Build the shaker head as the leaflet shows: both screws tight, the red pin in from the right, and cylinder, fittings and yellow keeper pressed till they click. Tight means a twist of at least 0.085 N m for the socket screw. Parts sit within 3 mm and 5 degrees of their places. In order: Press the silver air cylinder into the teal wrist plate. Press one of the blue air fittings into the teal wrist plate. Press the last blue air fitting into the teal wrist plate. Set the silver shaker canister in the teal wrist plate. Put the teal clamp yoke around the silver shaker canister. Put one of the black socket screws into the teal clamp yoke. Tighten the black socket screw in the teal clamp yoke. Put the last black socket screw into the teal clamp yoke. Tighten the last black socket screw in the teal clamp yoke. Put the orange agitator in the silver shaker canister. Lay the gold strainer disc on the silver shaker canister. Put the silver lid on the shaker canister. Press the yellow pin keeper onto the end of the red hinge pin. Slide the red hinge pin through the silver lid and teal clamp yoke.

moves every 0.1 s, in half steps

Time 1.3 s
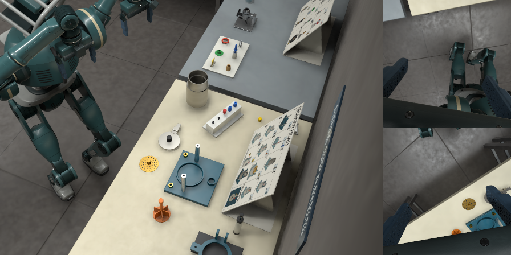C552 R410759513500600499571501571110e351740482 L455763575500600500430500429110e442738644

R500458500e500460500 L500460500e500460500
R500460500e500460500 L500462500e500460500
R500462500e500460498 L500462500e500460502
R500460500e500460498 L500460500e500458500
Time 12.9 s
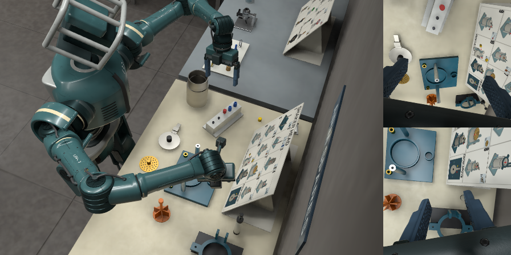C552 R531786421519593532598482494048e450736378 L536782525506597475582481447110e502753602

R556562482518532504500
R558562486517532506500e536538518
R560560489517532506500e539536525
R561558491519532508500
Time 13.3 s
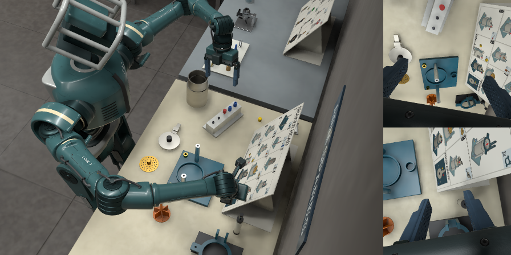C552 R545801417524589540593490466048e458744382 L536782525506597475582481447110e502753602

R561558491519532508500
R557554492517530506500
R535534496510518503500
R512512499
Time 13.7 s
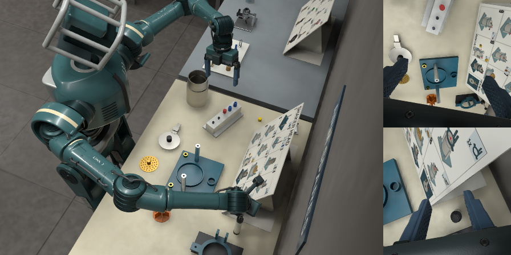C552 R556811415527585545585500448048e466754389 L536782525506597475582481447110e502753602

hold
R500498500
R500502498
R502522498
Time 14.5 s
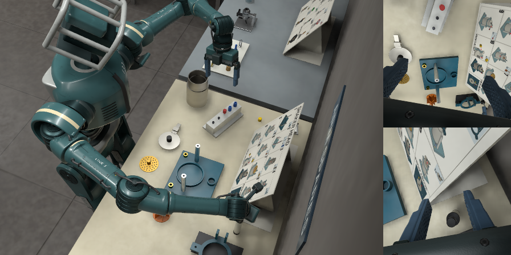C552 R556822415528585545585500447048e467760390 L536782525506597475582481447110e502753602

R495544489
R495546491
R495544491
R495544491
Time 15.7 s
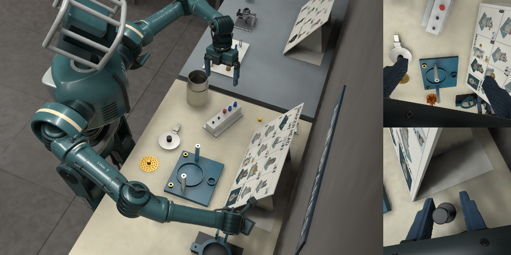C552 R554837411528585545585500447032e467769392 L536782525506597475582481447110e502753602

R500500502500500500463
hold
hold
R500488500
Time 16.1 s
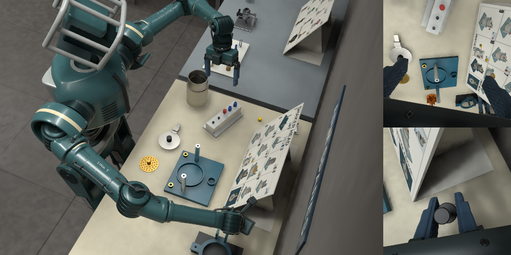C552 R554837412528585545585500447023e467769392 L536782525506597475582481447110e502753602

R500470500
R487448505500496500500
R466430516500486500500
R451420525500480500500
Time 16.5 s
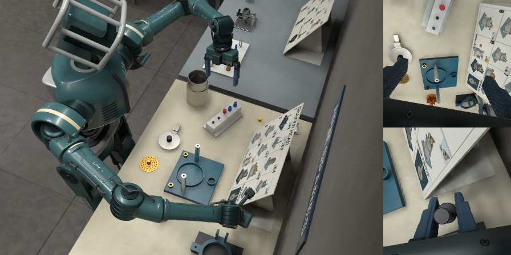C552 R550825414526585546588499452023e463762386 L536782525506597475582481447110e502753602

R445420528500478502500e464442464 Le500500500
R442434536500478502500e465448470
R436456547500478500500
R435478559500478500500
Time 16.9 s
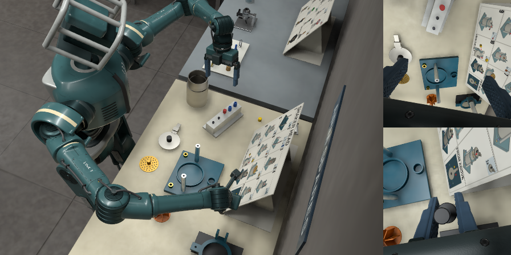C552 R539814421519585548594499465023e455752379 L536782525506597475582481447110e502754602

R440492570500478502500
R453500581502478502500
R472502591502480500500
R487508593502480500500
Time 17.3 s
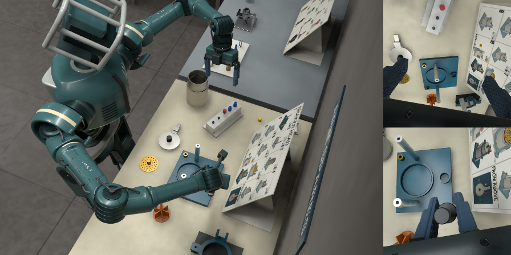C552 R528813440510585551598500482023e455750379 L536782525506597475582481447110e502754602

R500520591502478500500e546510539
R510534586502478500500e551518548
R517546582502480500500e552530554
R515540562502484498500e537530542
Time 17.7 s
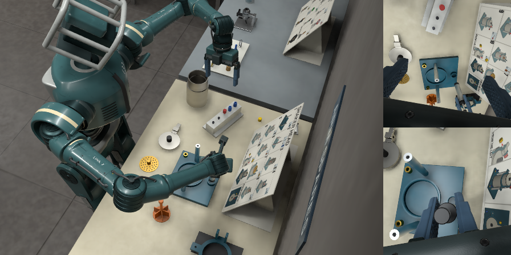C552 R530821458501585553600501497023e466754389 L536782525506597475582481447110e502753602

R507520529
hold
hold
hold
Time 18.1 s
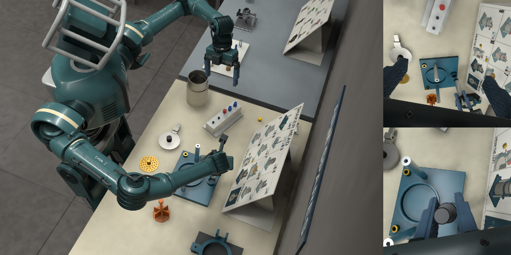C552 R530822460501584554600499499023e468756391 L536782525506597475582481447110e502753602

hold
R500512502
R498524504
R496528504
R496526502
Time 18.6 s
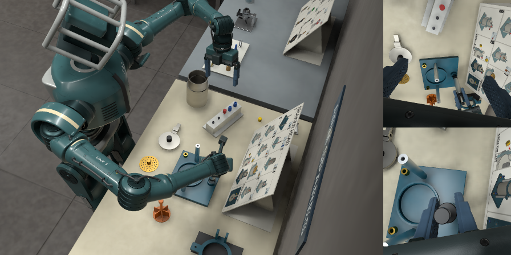C552 R530826460501584554600500499023e468758392 L536782525506597475582481447110e502753602

R496522502
R500516500
R500514500
R500516500
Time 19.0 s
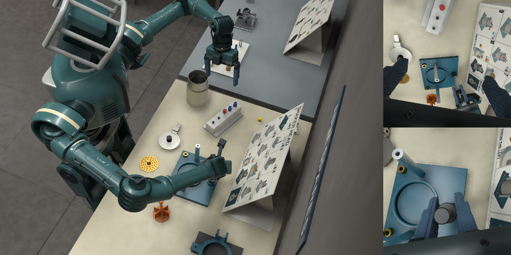C552 R530830460501584554600500499023e468761392 L536782525506597475582481447110e502753602

R500518500
R500518500
R500518500
R498520498
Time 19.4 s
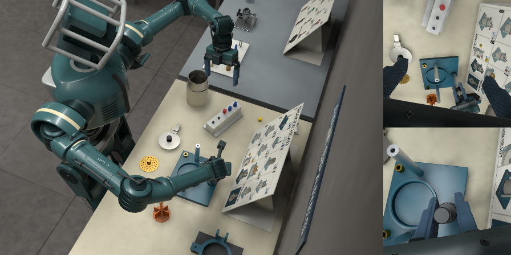C552 R530833461501584554600499499023e468762393 L536782525506597475582481447110e502753602

R498522498
hold
hold
R498516498
R498510498
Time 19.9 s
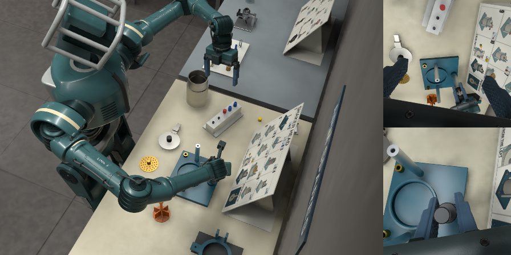C552 R530833461501584554600499499023e468763393 L536782525506597475582481447110e502753602

R498502498
R498498498
R498496498
hold
hold
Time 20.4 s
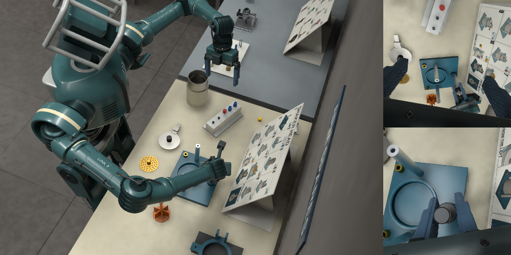C552 R530833461501584554600499499023e468762392 L536782525506597475582481447110e502753602

R498496498500500502514
R498496498500500502513
hold
R500500500
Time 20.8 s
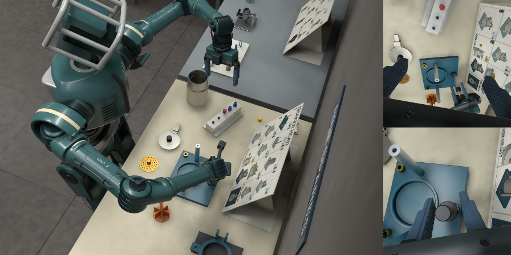C552 R529832460501584554600500499036e468762392 L536782525506597475582481447110e502753602

hold
hold
hold
R500472500 L512540515512500497460
R500444500 L527580531523498493460
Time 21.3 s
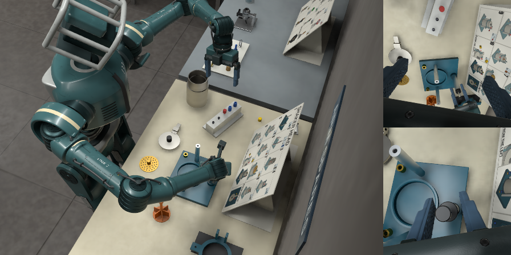C552 R529832460500584554600500499036e468761392 L537782525506597476582481447110e502754602

R502430500e498454496 L532596536529498491460
R500432500 L532594536529498491460
R498432502 L532594536529498493460
R494436495500502500500 L532594536529498493461
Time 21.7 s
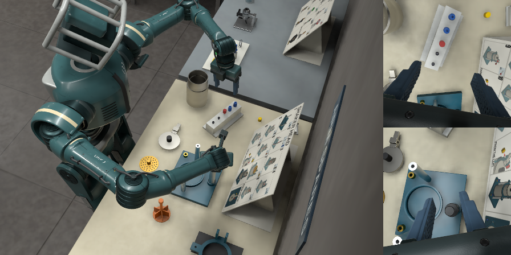C552 R530816460501584554600500499036e467752391 L544805534512599499582490444070e503758601

R474450467496510504500 L534594536529498491500
R449464436491520507500 L532592536529500491500e518516480
R437470420489526509500 L532590536529498491500
R435472418489528509500 L530582534527498491500
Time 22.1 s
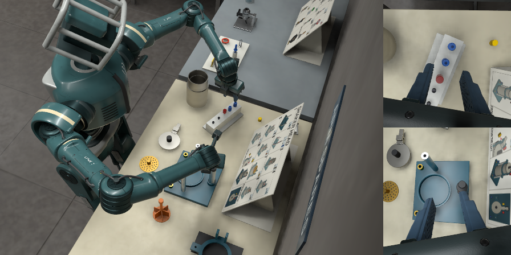C552 R521807449504587549599503486036e456744381 L551826542518596521583497444040e507763596

R435474418489528507500e417462448 L518554522517500496500
R435474418489528507500e413464454
R435472418491528507500e410472460 L500500500
R435472418491528507500e409480466
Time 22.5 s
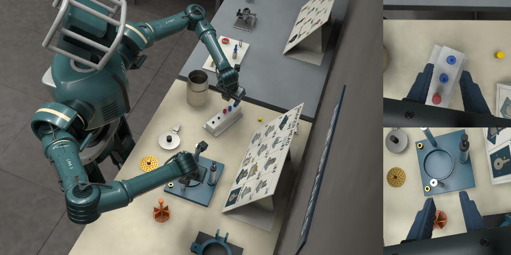C552 R509801434509591541594505467036e437736371 L553833544519594528583500444040e509765594

R435474418489528507500
R435474418489528507500
R435474418491528505500
R435472416491528505500
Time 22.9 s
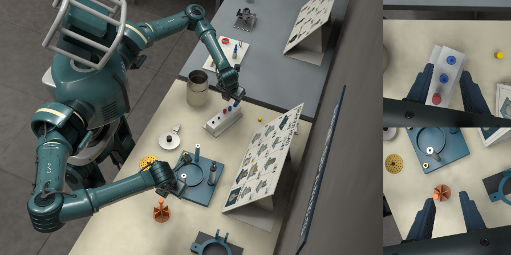C552 R493794414514594532584506446036e417736365 L553833545519594528583500444040e509765594

R435472416491530505500
R433474416491530505500
R435474416492530503500
R435472416492530501500
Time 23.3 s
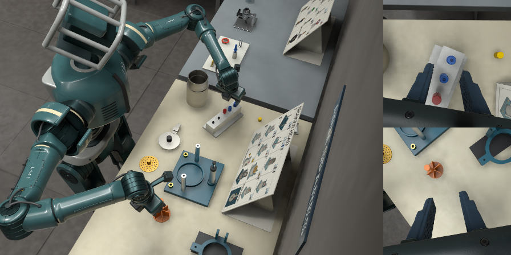C552 R479788396519596523569504428036e396744363 L553833545519594528583500444040e509765594

R435472416492528501500
R438474423492526501500
R461484449496518502500
hold
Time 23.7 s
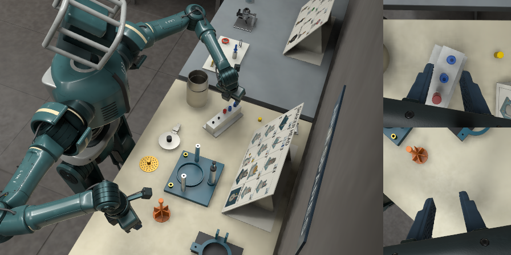C552 R468783381523596515555500417036e383753365 L553832544519594528583500444040e509765594

hold
R500500500498500502500
hold
L502502500
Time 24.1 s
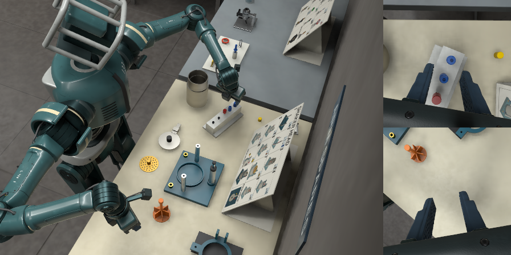C552 R467783381522597514555500416036e384753365 L554833545519594528583500444040e509765594

L510518503500498498500
L517536508502496498500
L517542512
L515536514
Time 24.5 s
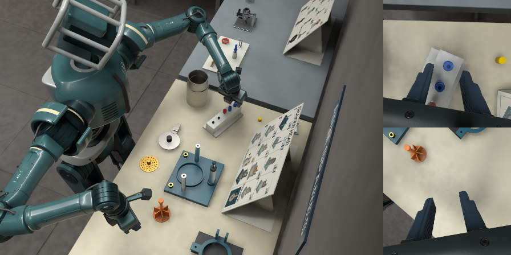C552 R467783381522597514555500416036e384753365 L556839546519594529584500445040e510767593

L509526513
L505518509
L503508506
L502502502
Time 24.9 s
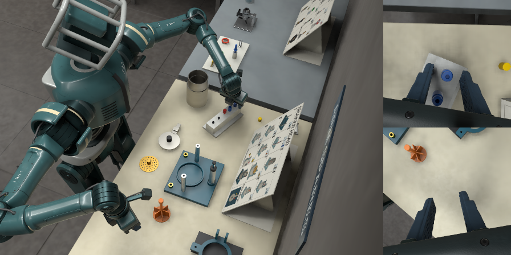C552 R467783381522597514555500416036e384753365 L558843548519594529584500445040e509768593

L500500500
hold
L500500500500500500460
hold
L500500500
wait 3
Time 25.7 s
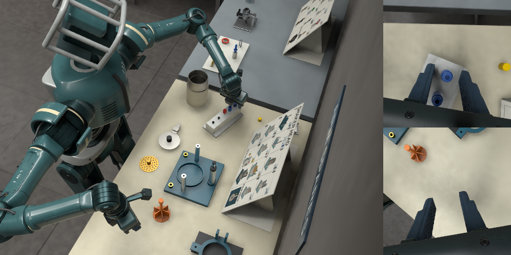C552 R467783381522597514555500416036e384753365 L558843548519594529584500445033e509768593

hold
hold
hold
hold
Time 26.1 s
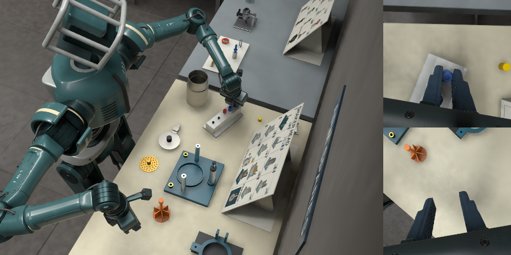C552 R467783381522597514555500416036e384753365 L558843548519594529584500445015e509768593

L500496500
L500474500
L496446498
L477426485498506500500
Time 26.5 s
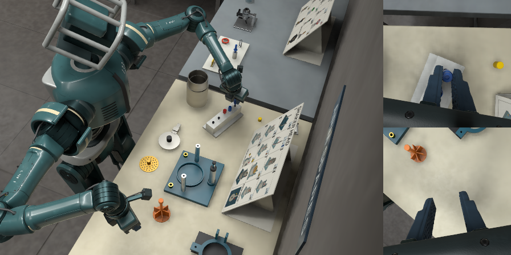C552 R467783381522597514555500416036e384753365 L557835548520594529583499445015e509766594

L459418471498514500500
L450414464500516502500
L448414464500516502500
L450414464500518502500
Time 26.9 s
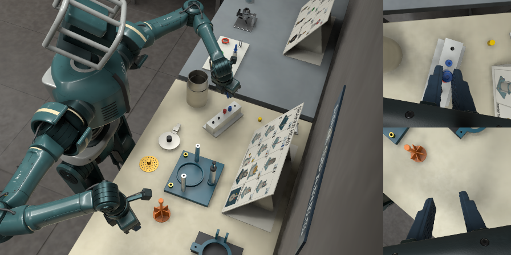C552 R467783381522597514555500416036e384753365 L546817540523594525576499435015e507761596

L448418464500518504500
L444430458500516504500
L441446451500516502500
L436476440500516502500
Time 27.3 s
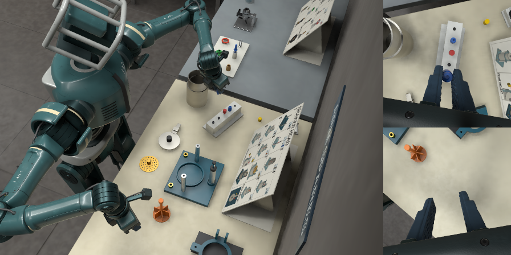C552 R467783381522597514555500416036e384753365 L534803530525594522567499426015e510757594

L429502430500518502500e538492446
Re498498500 L426516425500518502500e542482434
L428518425500516500500e543474426
L430520424500516500500e542474412
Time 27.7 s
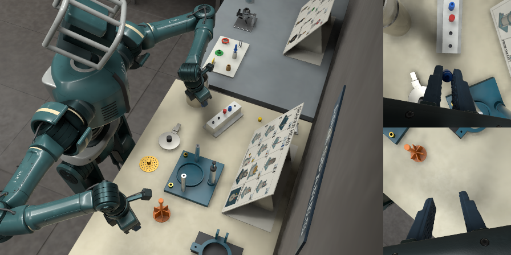C552 R467783381522597514555500416036e384753365 L519806514527594518557499418015e518754580

L435518420500516502500e538472398
L443518413500516502500e533478387
L452518408500518500500e525492382
L456518405498518500500e515502383
